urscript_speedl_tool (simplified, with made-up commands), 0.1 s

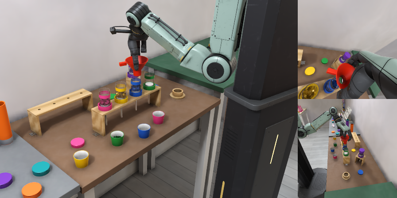R -47 473 1246, 6 100 2, -6 -2 100, 86, tips 20 4 149, 31 111 150, 8 108 150, -13 48 72. Camera 733, 1 47 89, 100 -2 0

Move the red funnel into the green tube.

speedl(in_tool([-0.134, 0.122, -0.005, 0.06, 0.11, 0.04]), a=5)
rq_move(98)
set_thumb([0.000, 0.000, 0.000])
set_index([0.000, 0.000, 0.000])
set_middle([0.000, 0.000, 0.000])
set_ring([0.000, 0.006, -0.015])
